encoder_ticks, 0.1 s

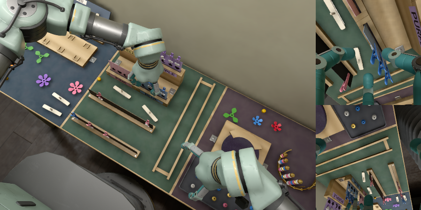R joints 78 59 -76 136 -126 105 94, 365 -219 199, 6 17 -98, -62 78 9, 135, tips 0 -76 146, 65 37 147, -65 38 146. L joints 95 15 -113 83 -106 81 43, 541 58 120, 0 1 -100, 100 1 0, 47, tips 0 32 147, 28 -15 146, -27 -16 147. Torso joints 415. Base. Camera 224 -139 897, 32 16 -93, 51 -86 3
2931,2725,1189,3595,612,3245,3118,135,0,-76,146,65,37,147,-65,38,146,3126,2215,757,2987,843,2975,2539,47,0,32,147,28,-15,146,-27,-16,147,415,0,0,2048

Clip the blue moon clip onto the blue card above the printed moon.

2931,2725,1189,3595,612,3245,3118,135,0,-76,146,65,37,147,-66,38,146,3143,2219,761,2997,850,2987,2535,47,0,32,147,28,-16,146,-28,-15,146,415,0,0,2048
